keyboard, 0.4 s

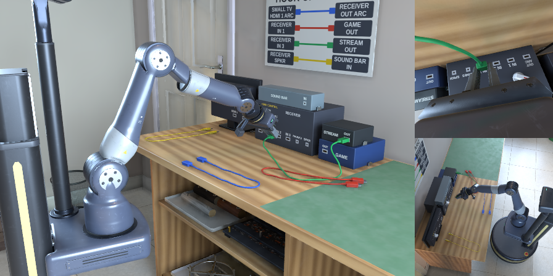R 233 405 1483, 53 67 52, -70 0 72, 20. Base. Camera 478, 0 27 96, 100 1 0

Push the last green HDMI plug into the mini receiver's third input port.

> d24 f20 w14 e8 x20
